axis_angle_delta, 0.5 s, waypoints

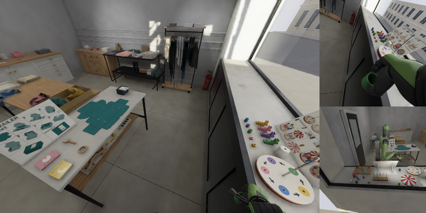R 353 -278 67, 0 0 -100, 85 -52 0, 34, tips 15 21 124, 24 71 126, 6 70 125, -10 43 55. Base. Camera 132 27 672, 73 26 -64, 34 -94 0

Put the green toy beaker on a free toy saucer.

position: -0.1 0.0 0.1; rotation: -0.55 -0.82 0.15 0.2; gripper: 2.0; thumb: 0.1 1.3 -0.3; index: -0.1 -0.9 -0.2; middle: 0.0 -0.5 -0.2; ring: 0.0 0.0 0.0
base: -15.1 1.9 -14.4
